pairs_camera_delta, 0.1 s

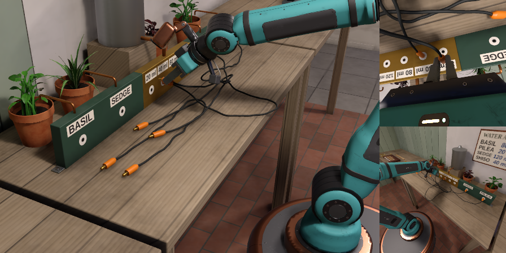R -59 -138 1319, -64 45 62, -45 44 -78, 14. Camera 627, 1 -87 -49

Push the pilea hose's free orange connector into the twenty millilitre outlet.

position x=-2 y=+4 z=+4 grip=-14
